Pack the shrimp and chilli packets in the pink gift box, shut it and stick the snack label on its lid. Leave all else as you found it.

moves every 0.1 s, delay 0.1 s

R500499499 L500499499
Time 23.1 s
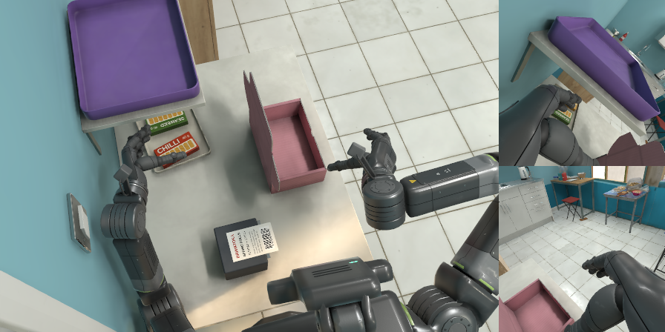C564 R553736373455574550573498569096t515488623i521606624m504606625r487607622l472604602e632703345 L450743381565531569575485436096t515512623i521394624m504394625r487393622l472396602e446797300

B499498501
B495492505
B489484509
B484475514
B479467518
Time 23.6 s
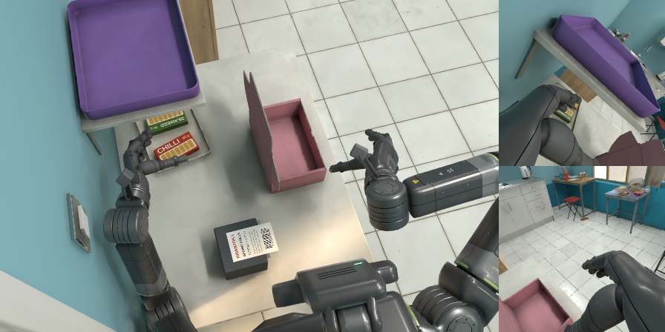C564 R555737371454575549572498570096t515488623i521606624m504606625r487607622l472604602e634703345 L452744378564530571576484437096t515512623i521394624m504394625r487393622l472396602e450797297

B475461522
B471455525
B469450528
B466446531
B465443532
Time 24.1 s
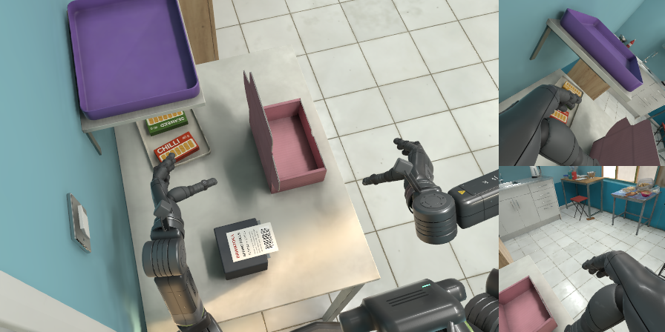C564 R572736365450574544565498576096t515488623i521606624m504606625r487607622l472604602e651703346 L468743362557530576582485445096t515512623i521394624m504394625r487393622l472396602e471797283

B463441533
B463441533
B464442533
B465444532
B467447530
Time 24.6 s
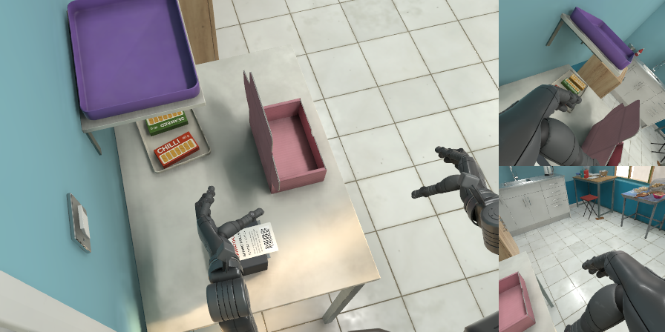C564 R595736359445574538555498583096t515488623i521606624m504606625r487607622l472604602e675703350 L493743344547531583588485455096t515512623i521394624m504394625r487393622l472396602e504797265

B469450528
B472456525
B475462522
B480469517
B485477513
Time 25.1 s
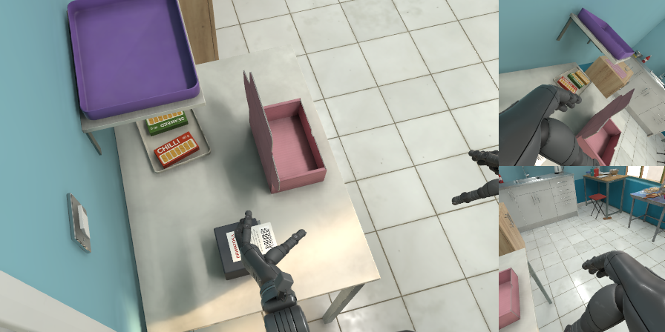C564 R613736356441574532547499588096t515488623i521606624m504606625r487607622l472604602e694703355 L512743332539531587592485464096t515512623i521394624m504394625r487393622l472396602e533797254

B491485509
B496493504
hold
hold
L500499499
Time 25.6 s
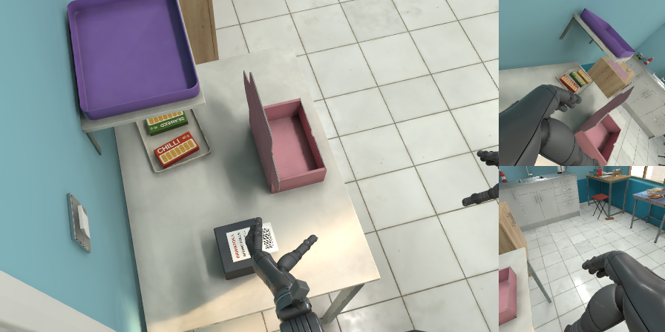C564 R616736356441574531545498589096t515488623i521606624m504606625r487607622l472604602e699703357 L516743329537531588593485466096t515512623i521394624m504394625r487393622l472396602e541797251

hold
hold
hold
hold
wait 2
Li501500500m501500500r500516501l500505502
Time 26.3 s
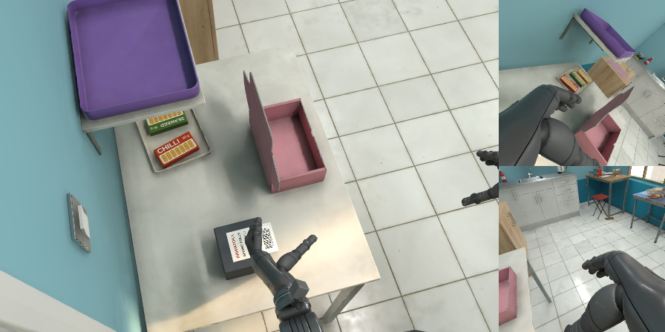C564 R616736356441574531545499589096t515488623i521606624m504606625r487607622l472604602e700703357 L516743329537531588593485466096t515512623i521394624m504394625r487393622l472396602e541797251

Li502500500r500543492l502529507
Li502500500m502500500r502562465l506558491
Lr503547448l507558463
Ll505532455
Ll501507468
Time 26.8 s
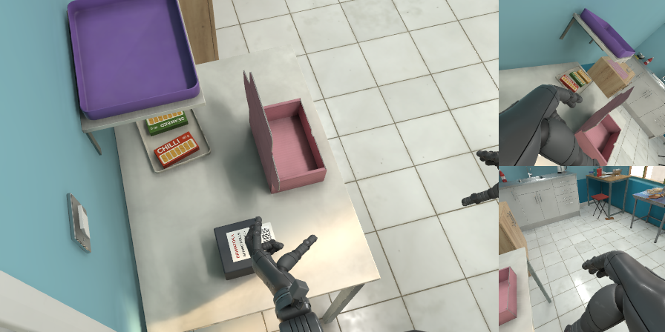C564 R616736356441574531545499589096t515488623i521606624m504606625r487607622l472604602e700703357 L516743329537531588593485466096t515512623i523395624m506394625r489457589l478455593e541797251

Ll500500490
Lr500499496l500500495
Rt500498499i500503498m500501499 Lr500500498l501500498
Rt500491496i500511495m500507497r500504498l500501499 Lr500500498
Rt500484491i500517490m500512493r500511493l499507495 Lr500500498l500499499
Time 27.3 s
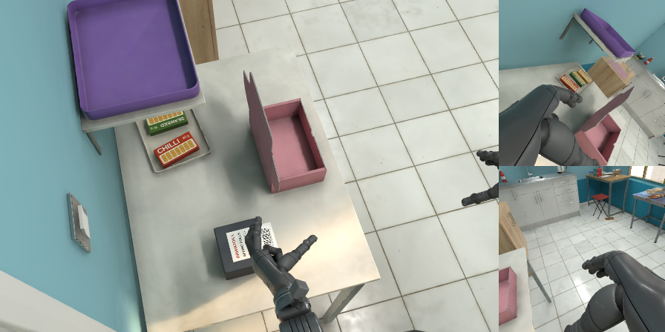C564 R616736356441574531545499589096t515487623i521606624m504606625r487607622l472604602e700703357 L516743329537531588593485466096t515512623i523394624m506394625r490460568l479462561e541797251

Rt501480486i500521485m500519487r500515490l499511492
Rt500484487m500513489r500516489l498518484 Lr500500499
Rt498491492i500510491m500510491r500510493
Ri500504495m500506495r500508493
Rt500499499r500505495
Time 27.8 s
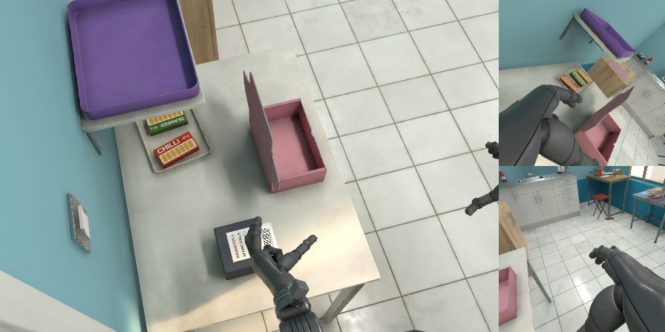C564 R616736356441574531545499589096t515464607i521628609m504626611r487625609l471619591e700703357 L516743329537531588593485466096t515512623i523394624m506394625r490460566l479461560e541797251

Rt501502501i500494504m500499502r500498502l500499501 Lt500498500i500505501m500502500
R498502496499495498500t501507506i500489509m500492507r500490508l501494505 L503499494499504504500t500493501i500510501m500507500
R494507492496489495500t500512509i500488509m500488510r500488509l501494505 L506500489497509509500t500488501i501514501m500512500
R490513487494482490500t500511509i500495504m500492506r500495504 L510501482495515515500t500486501i501512500m500512500
R486517484492476487500t500508506i500496503m500494504r500496503 L513502478493519519500t500489500i500504500m500511500
